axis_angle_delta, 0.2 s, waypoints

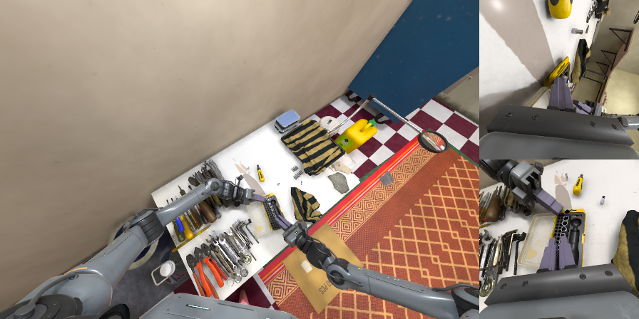R 297 -171 69, 55 59 -59, 69 -72 -8, 9. L 390 -84 35, 2 -88 -48, 1 -48 88, 0. Base. Camera 220 8 881, 41 6 -91, 14 -99 0

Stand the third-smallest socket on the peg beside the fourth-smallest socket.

right position: 0.1 0.3 -1.3; gripper: 0.0
left position: -0.4 0.2 -0.8; rotation: 1.00 0.02 0.00 1.2; gripper: 0.0
base: 0.0 0.0 0.0
